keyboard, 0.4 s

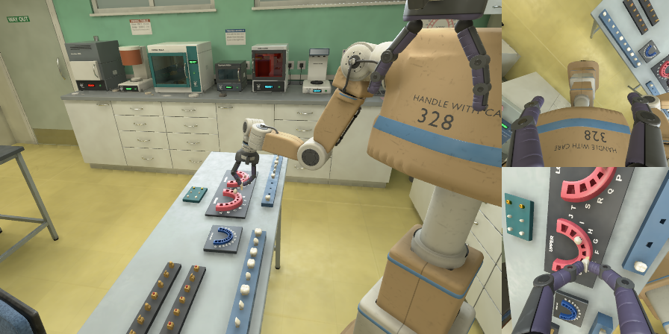R -53 581 977, -22 98 -1, 97 22 3, 2, tips 0 -9 145, 0 10 146. L 252 104 425, 0 100 0, -65 0 76, 126, tips 0 75 146, 0 -74 147. Base. Camera 679, -1 46 89, 100 3 0

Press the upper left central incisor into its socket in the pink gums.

R> a12 f7 s3 q1 x2 L> d1
